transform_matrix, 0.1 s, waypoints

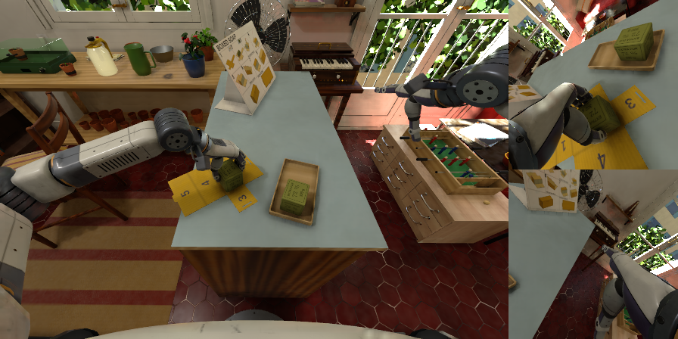R 567 -362 1042, 17 0 -99, 99 0 17, 96, tips -19 -24 108, 27 145 95, 4 153 102, -17 145 97, -39 125 83. L 506 76 897, 0 0 -100, -55 84 0, 59, tips 15 -9 125, 20 -83 126, 4 -83 125, -13 -83 122, -28 -82 110. Base. Head 0 49. Camera 128 0 1342, 66 0 -75, 0 -100 0
right matrix: 0.000 0.985 0.172 0.567 1.000 0.000 -0.003 -0.362 -0.003 0.172 -0.985 1.042; gripper: 0.096; thumb: -0.019 -0.024 0.108; index: 0.027 0.145 0.095; middle: 0.004 0.153 0.102; ring: -0.017 0.145 0.097; little: -0.039 0.125 0.083
left matrix: -0.838 -0.546 0.004 0.506 -0.546 0.838 -0.001 0.076 -0.003 -0.004 -1.000 0.897; gripper: 0.059; thumb: 0.015 -0.009 0.125; index: 0.020 -0.083 0.126; middle: 0.004 -0.083 0.125; ring: -0.013 -0.083 0.122; little: -0.028 -0.082 0.110
base: 0.000 0.000 0.000
head: 0.001 0.849

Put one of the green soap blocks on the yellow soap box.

right matrix: 0.000 0.985 0.173 0.567 1.000 0.000 -0.003 -0.362 -0.003 0.173 -0.985 1.042; thumb: -0.020 -0.025 0.107; index: 0.027 0.146 0.094
left matrix: -0.837 -0.546 0.003 0.506 -0.546 0.837 -0.001 0.077 -0.002 -0.003 -1.000 0.898; gripper: 0.089; thumb: 0.015 0.006 0.125; index: 0.021 -0.099 0.126; middle: 0.004 -0.099 0.125; ring: -0.013 -0.099 0.121; little: -0.027 -0.096 0.106
head: 0.006 0.849
